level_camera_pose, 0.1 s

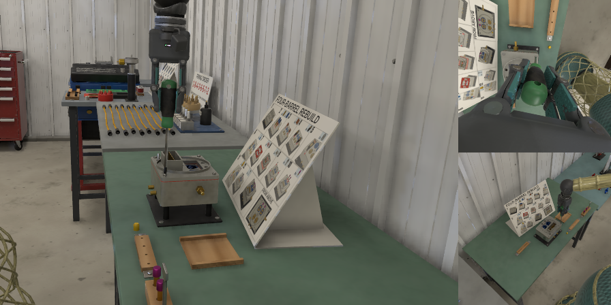R -121 141 922, -1 100 -1, -100 -1 -9, 31. Base. Camera 413, 1 26 97, 100 -6 0
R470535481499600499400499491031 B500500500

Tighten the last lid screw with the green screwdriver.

R469535480499600500415499447000
